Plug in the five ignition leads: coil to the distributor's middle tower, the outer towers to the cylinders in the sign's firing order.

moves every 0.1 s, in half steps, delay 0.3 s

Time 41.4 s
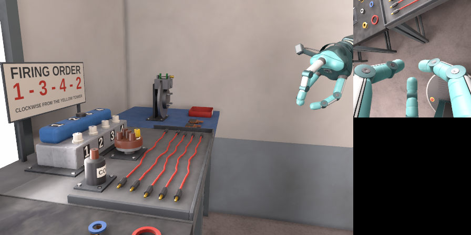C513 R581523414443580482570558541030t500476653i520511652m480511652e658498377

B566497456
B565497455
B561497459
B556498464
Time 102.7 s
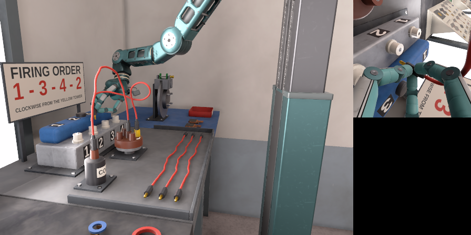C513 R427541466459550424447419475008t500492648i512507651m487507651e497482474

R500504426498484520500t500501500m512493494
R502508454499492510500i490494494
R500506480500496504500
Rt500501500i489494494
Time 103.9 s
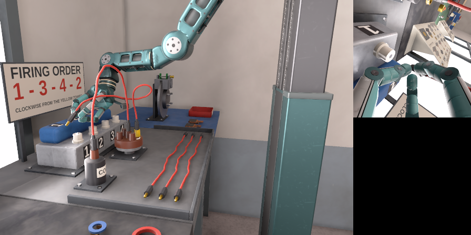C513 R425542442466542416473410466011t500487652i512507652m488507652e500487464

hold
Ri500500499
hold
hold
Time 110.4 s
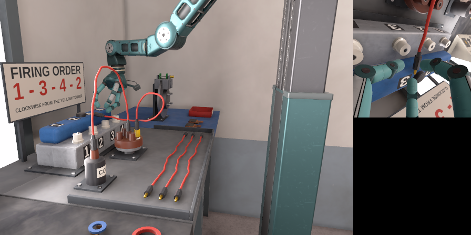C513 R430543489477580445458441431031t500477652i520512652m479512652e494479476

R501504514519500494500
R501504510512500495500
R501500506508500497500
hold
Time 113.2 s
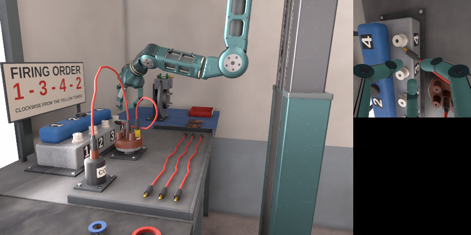C513 R450542489464589528566545440034t500475652i522512652m478513652e547500449

R498512500500498500500
hold
R500500500500500500500
hold
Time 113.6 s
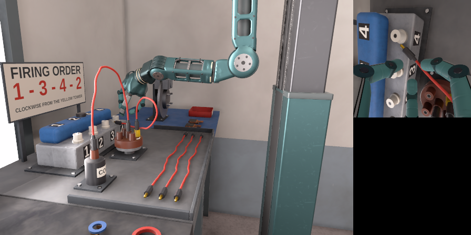C513 R450546488459587529569550448034t500475652i522512652m478513652e550500448

hold
R489514509504500504500
R470534524507498511500
R462546527507498509500
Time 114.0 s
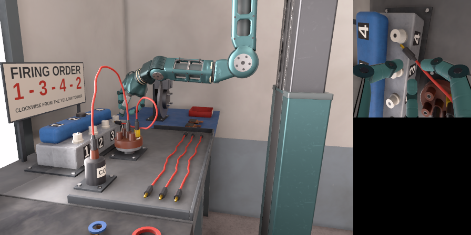C513 R450546488459587529569550448034t500475652i522512652m478513652e550500448

R468544521504498504500
R479534514
R487522509
R494512505t500506500i495497500m505497500
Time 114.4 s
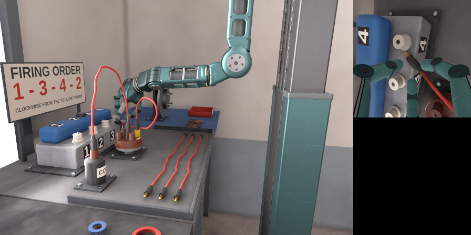C513 R444555492455583532567556451034t500475652i522512652m478513652e544500449

R498506502t500511500i491495500m509495500
R500504500t500503499i497498499m504498499
R500504500t500506497i492495496m508495496
R500504500t500509496i488493494m512493494
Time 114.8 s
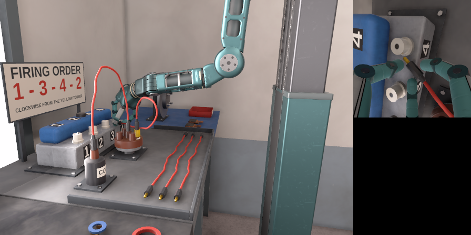C513 R442558494454583532567556451024t500480652i518510652m482510652e541500450

Ri488493495m512493495
R500502500
Ri489494494m511494494
R500504500i488494494m511494494
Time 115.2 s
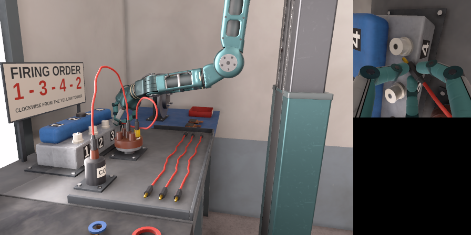C513 R442558494454583532567556451014t500487650i514508651m486508651e541500450

hold
R500500500
R500492500t500504498i488494494m511494494
R500478500
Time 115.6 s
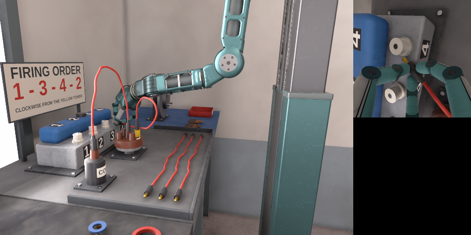C513 R442559494454583532567556451013t500487650i514508651m487508651e541500450

R500464500i488494494m512494494
R500468500t500502500i487494494m512494494
R500484500i487494494m512495494
R500496500i487494494m512495494
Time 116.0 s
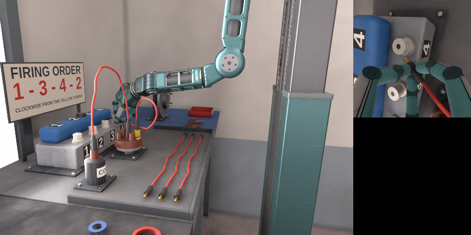C513 R442554494454583532567556451012t500489649i514508651m487508651e542500450

Rt500501499i487494493m513495494
Ri487495493m513495494
Ri487495493m513495493
R494484499498502500500i487495493m513496493
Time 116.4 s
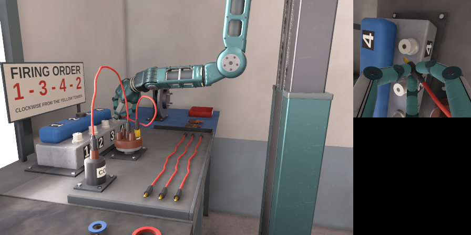C513 R442552494455583532567556451012t500489650i514508652m487508651e542500450

R484462499494506498500i487496494m513496494
R470452495487510493500i487496494m512496494
R463458489477516488500t500501500i487496493m512496494
R463470483471516484500i487496493m513496493
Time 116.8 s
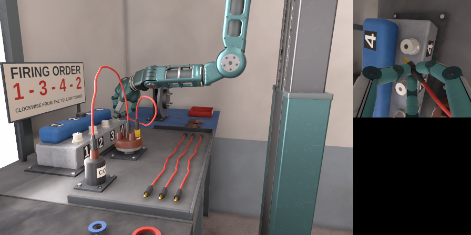C513 R441549494456584532566555449012t500489649i514508652m487508651e541500450

R470478477469516481500i486496493m513496493
R478484474468514479500i486496493m513496493
R486488473468512477500i487496493m513497494
R488492473470512477500i486496493m513497494
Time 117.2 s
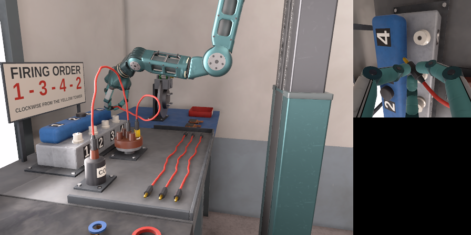C513 R434542490468593519564536433012t500488650i514508652m487508651e528499453

R488494473472512478500i486496493m513497494
R488498473470512477500t501500500i486496493m514497493
R486500471470512475500i486496493m514497494
R485500469472514476500i486496493m514497494
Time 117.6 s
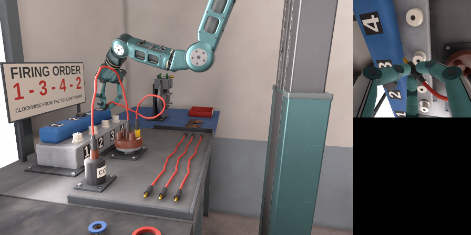C513 R432540483484599500562510422012t500488650i514508652m487508651e515495456

R483500464472514478500i486496493m513497494
R481502460472514478500i486497493m514497493
R480502456472516478500i486497493m514497493
R480500450472518480500t500499500i486497493m514497493
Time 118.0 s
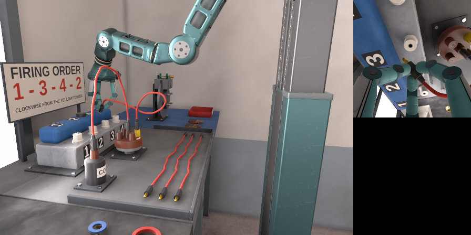C513 R429541476500598480553483417012t500488650i514508652m487508651e502489459

R481498444471520484500i486497493m514498494
R483498440471522486500i486497493m513498494
R485498439471522488500i486497493m513498494
R489496439471524490500t500500501i485497493m513498494
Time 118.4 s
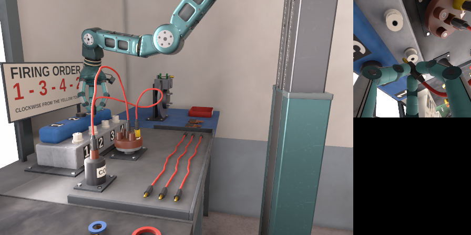C513 R425541465511591459538459417013t500488650i514508652m487508651e491481460

R491496441472526494500i485497493m514498494
R495498443472526496500i485497493m514498494
R501502446472528500500t500499500i485497493m514498494
R502510456478524500500i485497493m514498494
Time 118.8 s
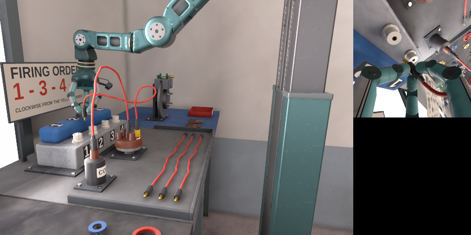C513 R423540451508579440520440423013t500487650i514508651m487508651e486477460

R505518468486514501500i486497493m514498494
R502516482494506501500t500505498i490494495m510494495
Ri489494495m511494495
R498502500t500505498
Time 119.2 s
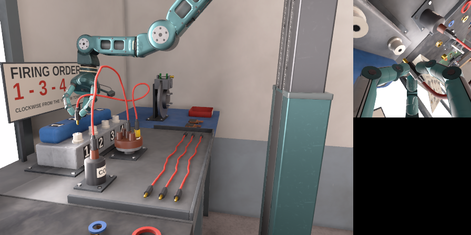C513 R422541442498569428509428431013t500487650i514508651m487508651e489480459

Ri488493494
Rt500503499m512493494
hold
R498504500502500496500
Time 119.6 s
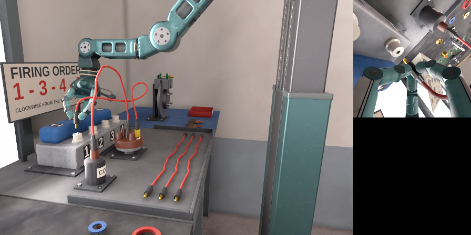C513 R423543441497568427508427432011t500491649i514508652m486508652e490481459

R498514500507500491500
R498518500509500491500
R500518500
R500514500
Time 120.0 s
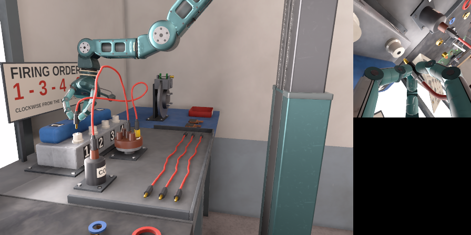C513 R422544441499570428506428430010t500491649i514508652m486508652e488479459

R502512500
R500508500
R500506500
R500504500508500499500
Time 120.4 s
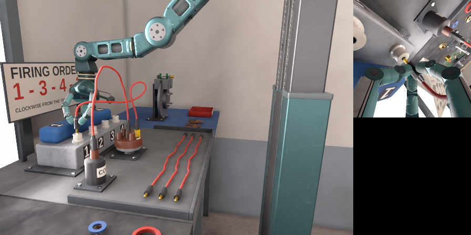C513 R422547441500571430505430429010t500491649i514508652m486508652e486478459

R500500498522500500500
R500498496532500501500
R500496496536502501500
R500496496536502499500
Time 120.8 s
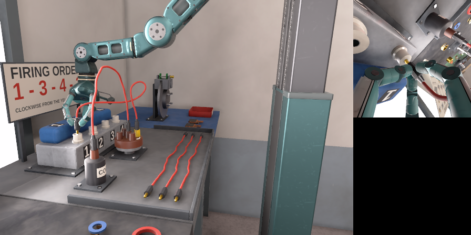C513 R422548441501576435505435424010t500492649i514508652m486508652e487478457

R498498496534500499500m513493494
R498500498526500500500
Ri488493494
Rt500501500
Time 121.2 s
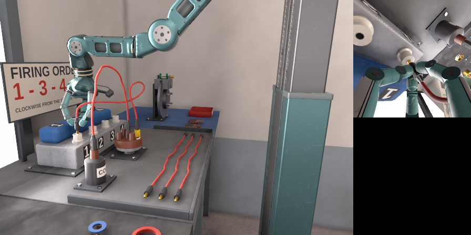C513 R423547441500590456505456410009t500493648i514508652m486508652e489480450

hold
Ri487492493
Rt500503499i484491492m516491492
Rt500509495i477487485m523487485
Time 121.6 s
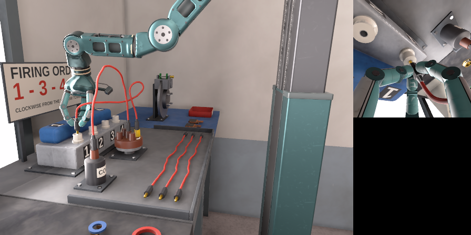C513 R422547441499592461505461408009t500494648i514508652m487508652e489481448

Ri477487485m524486485
R500506500i476486485
R500510500
R500516502
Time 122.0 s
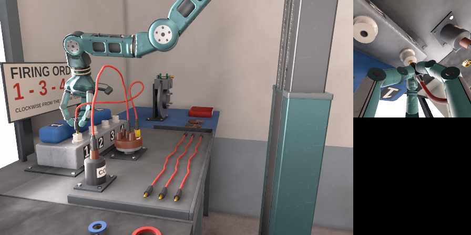C513 R422547441499592461505461408006t500496647i513508652m487507652e489481449

R500518502
R498516500
hold
hold
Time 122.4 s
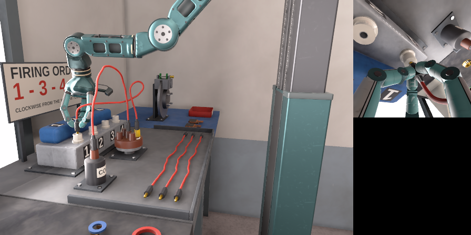C513 R422549441499592461505461408005t500497647i513508652m487507652e489480449

hold
R500504500t500509494i473484481m527485481
R500500500t500512492i469482476m530482477
Rt500505496i477487484m523487484
R500498502t500491503i493496495m506496496
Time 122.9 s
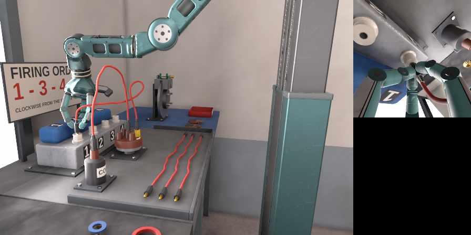C513 R422549441499592461505461408005t500497647i513508652m488507652e489480449

R500496502t500480506i505503500m494504500
R498494500502500500500t500479506i507504500m492505500
R497480490512504499500t500487503i507504500m492505500
R498470480520506498500t500503501i502501501m501499501
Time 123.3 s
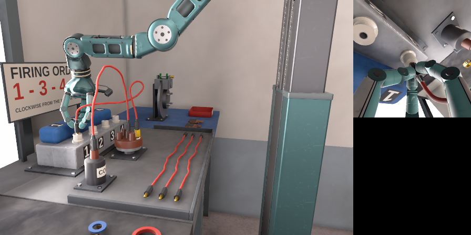C513 R423549441500592461505461408009t500493648i514508652m487508652e489481449

R500478482516504499500t500506500i501500500m506497501
R503492490t500506500m509495500
R504500498t500506500m505497500
Rt500505498i495497498m505497497
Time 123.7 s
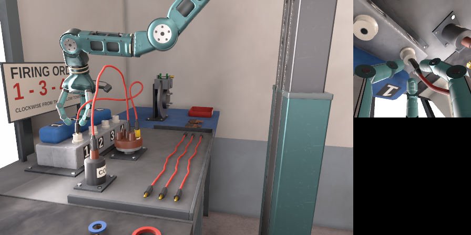C513 R422545439499595470502470405026t500480653i518511652m481511653e488480445

R502500500t500517491i479488489m520489487
R502502498t500501500i501501501m501499500
R500502498t500511495i487492492m512493493
R500504498t500523486i472484478m526485479
